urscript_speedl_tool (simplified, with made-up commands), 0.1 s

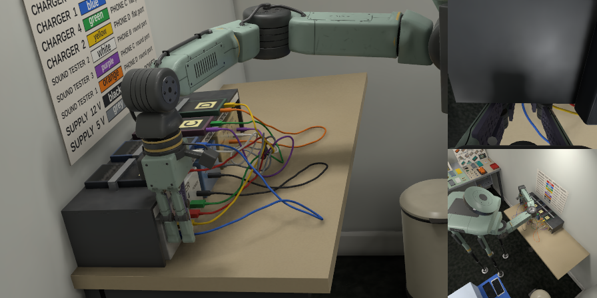R -157 509 930, 1 100 0, 25 0 97, 19. Base. Camera 1360, -6 38 92, 99 17 0

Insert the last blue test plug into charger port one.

speedl(in_tool([0.000, 0.000, 0.000, 0.00, 0.00, 0.00]), a=5)
rq_move(190)
set_base([0.000, 0.000, 0.00])
